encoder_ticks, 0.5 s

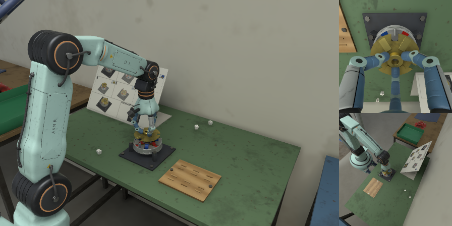R joints 9 0 106 2 61 -66, 403 -58 948, 1 0 -100, 55 83 1, 27, tips 0 -22 146, 19 10 146, -18 10 146. Torso joints 125. Base. Camera -375 -585 1523, 78 43 -47, 49 -87 2
2147,2053,3252,2073,2747,1298,27,0,-22,146,19,10,146,-18,10,146,125,0,0,2048

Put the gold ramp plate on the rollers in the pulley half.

2150,2063,3268,2080,2718,1293,12,0,-17,144,14,7,144,-14,6,144,126,0,0,2048
